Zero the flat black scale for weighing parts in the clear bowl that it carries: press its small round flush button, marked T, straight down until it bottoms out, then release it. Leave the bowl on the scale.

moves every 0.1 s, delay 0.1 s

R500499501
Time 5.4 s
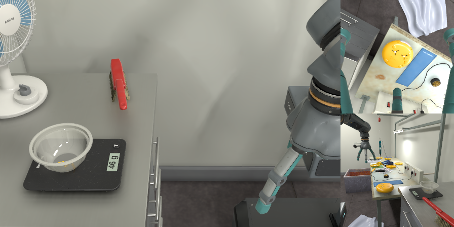C538 R549611346500600500499500400142t500418647i571541647m429541647e588540414

Rt500508503i497498502m503498502
Rt500537510i482492507m517490507
Rt500569507i462482510m536479510
Rt500592490i451476507m547472508
Rt500581476i455477502m542475503
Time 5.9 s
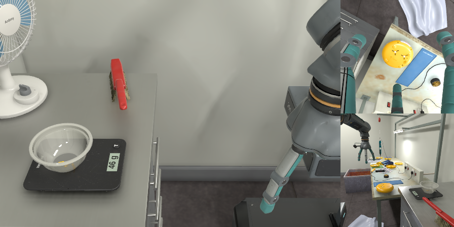C538 R549611346500600500499500400106t500450656i557535653m442533653e588540414

Rt500549478i471485499
Ri493497500m509495499
Rt500506495i497499499m503498498
Rt500491506i496496492m505497492
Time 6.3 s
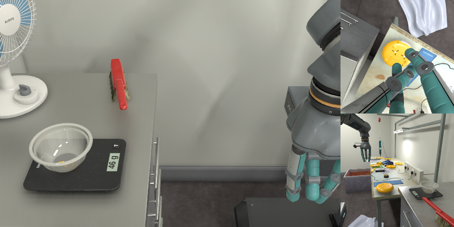C538 R549611346500600500499500400030t500528635i516514656m482510656e588540414

Rt500481511i492492474m509495474
Rt500476512i500495459m502499459
Rt500480508i506500463m496503463
Rt500481508i506504473m494506474
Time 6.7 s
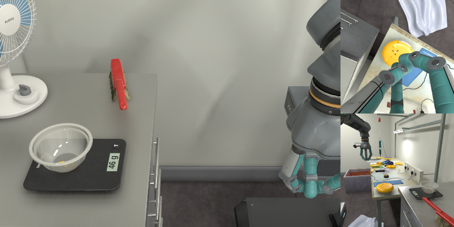C538 R549611346500600500499500400012t500520639i511505636m490503635e588540414

Rt500488505i501503489m501502486
Rt500495501i503502497m497502497
Ri501501498m498501498
R494500507501498501500
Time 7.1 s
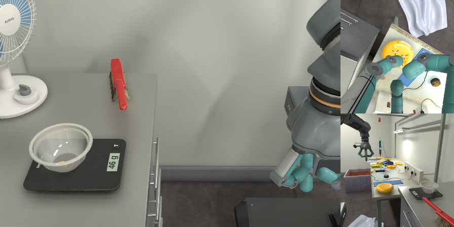C538 R549611346500600500499500400008t500502646i516509611m485508609e588540414

R486501516503494502500
R474503527506489504500
R463505537508484506500
R457507543510482507500
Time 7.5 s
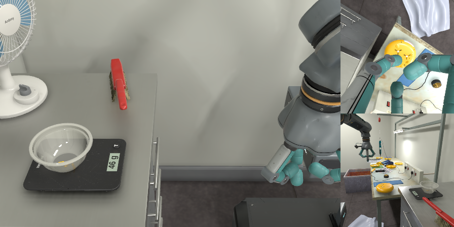C538 R546611350498600503505503400009t500500646i516509609m483509608e587539416

R454509547511480507500
R454511548511480507500
R454512548511480507500
R454514548511480508500
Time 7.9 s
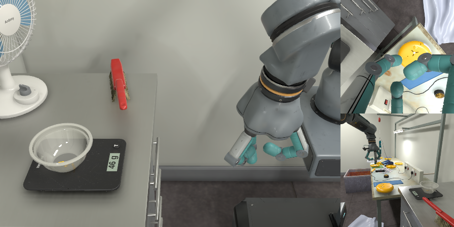C538 R530614365488599513526515405009t500500646i516509609m483509608e583539419

R454515547511480508500
R454517547511480508500
R454518547511480508500
R454519547511480508500
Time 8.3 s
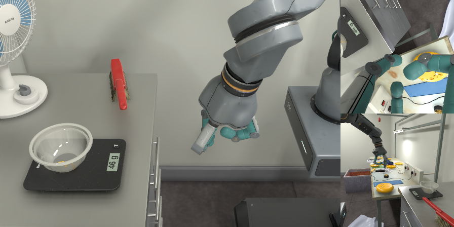C538 R514620380476595521545529416009t500500646i516509609m483509608e580538424

R455521547511480508500
R455522547510481508500
R456524547510481507500
R456525546510481507500
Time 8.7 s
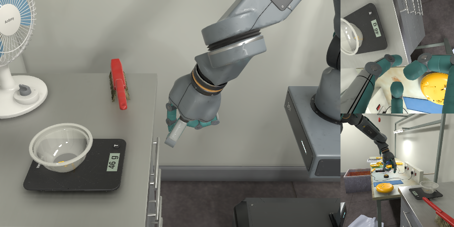C538 R499627396463590525560544433009t500500646i516509609m483509608e575538428

R457527546510481507500
R457528545510481508500
R457529545510481508500
R462526540509483507500
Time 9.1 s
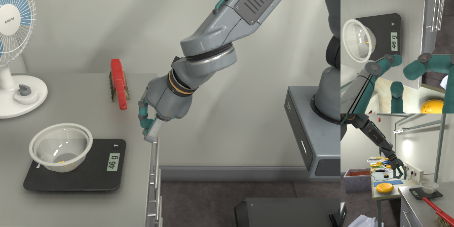C538 R483635411451583526569555452009t500500646i516509609m483509608e569540432

R469523533507486505500
R479515522505491504500
R489508513
hold
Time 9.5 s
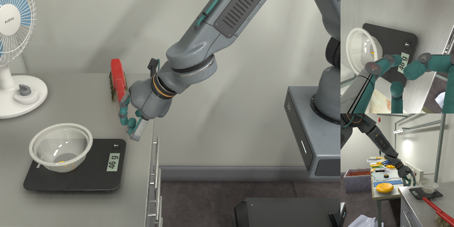C538 R472643422442578524572563470009t500500646i516509609m483509608e561543435

hold
hold
hold
hold
hold
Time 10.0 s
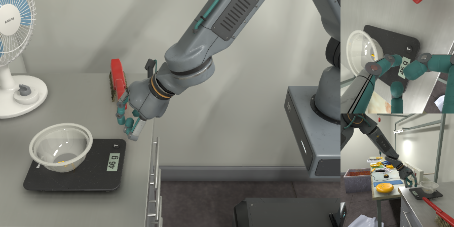C538 R470644424440577524571564472009t500500646i516509609m483509608e561544435

hold
R501498501
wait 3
R495508502
R490517503
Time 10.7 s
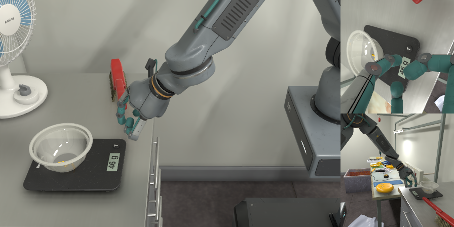C538 R471644424440577524571564471009t500500646i516509609m483509608e561544435

R486527504500499500500
R487532504
R491532503
R495528502
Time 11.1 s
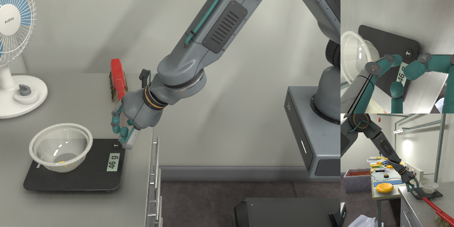C538 R466653425440577524571564472009t500500646i516509609m483509608e555548434

R498522501
R500517501
R500514501
R501511501
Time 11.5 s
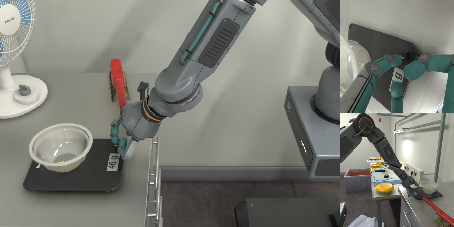C538 R465661425440577524571564472009t500500646i516509609m483509608e551553433

R501510501
R501509501
hold
R500505501
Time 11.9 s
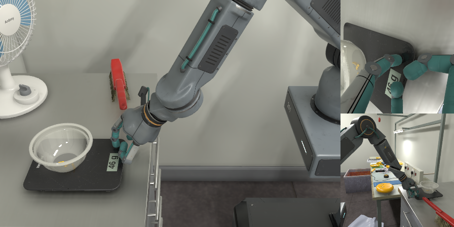C538 R465663425440576523571565472009t500499647i516509609m483509608e549555432

hold
hold
R499495501
R500485501
R503472500t500502500
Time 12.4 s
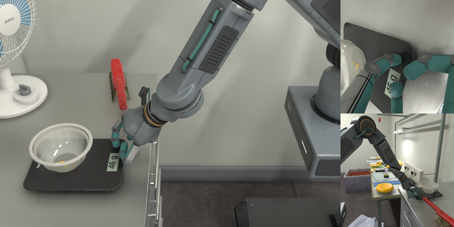C538 R466663425440576524571565472010t500499647i516509609m483509608e549555432

R510461498t500501500
R519456494
R528455490t500499500
R537458487
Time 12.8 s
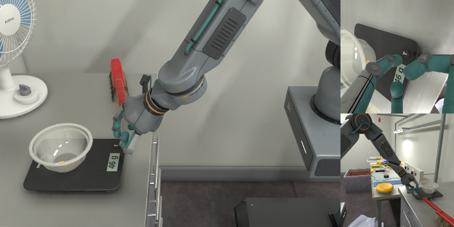C538 R468653424440576523571564472010t500501647i516509609m483509608e555549434

R542463484
R540472485
R534480488
R522489493
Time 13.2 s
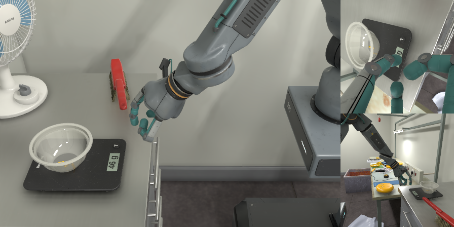C538 R480640419440576523571565472009t500500647i516509609m483509608e568539435

hold
hold
hold
hold
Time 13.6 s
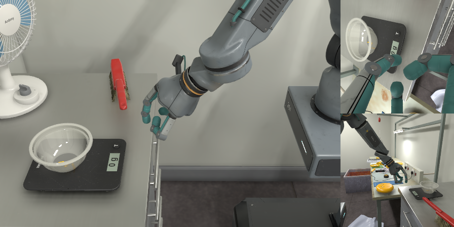C538 R486638417440576523571564472009t500500647i516509609m483509608e572537435

hold
hold
hold
hold
